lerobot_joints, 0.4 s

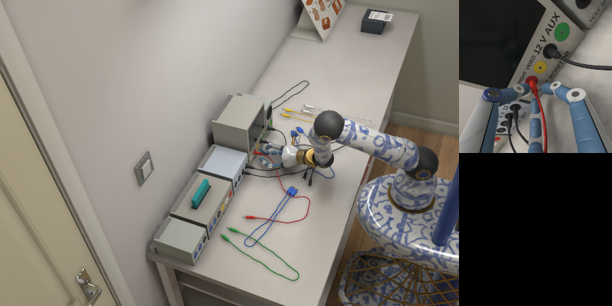R joints -21 58 -30 126 -4 -77 -154, 634 -38 867, 97 2 -24, -24 0 -97, 21, tips 0 -18 146, 16 10 146, -16 10 146. Torso joints 512. Base. Camera 68 1230 2287, 35 -61 -71, -90 -43 -8
{"j1.pos": -20.6, "j2.pos": 58.2, "j3.pos": -29.6, "j4.pos": 126.4, "j5.pos": -3.7, "j6.pos": -77.2, "j7.pos": -154.1, "grip.pos": 15, "thumb_x.pos": 0.0, "thumb_y.pos": -18.2, "thumb_z.pos": 145.6, "index_x.pos": 16.2, "index_y.pos": 9.6, "index_z.pos": 145.8, "middle_x.pos": -16.3, "middle_y.pos": 9.8, "middle_z.pos": 146.5, "t1.pos": 511.6, "forward.pos": 0.0, "left.pos": 0.0, "turn_left.pos": 0.0}

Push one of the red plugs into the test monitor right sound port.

{"j1.pos": -20.8, "j2.pos": 61.4, "j3.pos": -28.9, "j4.pos": 126.3, "j5.pos": 0.3, "j6.pos": -83.0, "j7.pos": -154.0, "grip.pos": 17, "thumb_x.pos": 0.0, "thumb_y.pos": -19.8, "thumb_z.pos": 146.3, "index_x.pos": 17.3, "index_y.pos": 10.6, "index_z.pos": 146.9, "middle_x.pos": -16.3, "middle_y.pos": 9.8, "middle_z.pos": 146.2, "t1.pos": 511.9, "forward.pos": 0.2, "left.pos": 0.0, "turn_left.pos": 0.0}
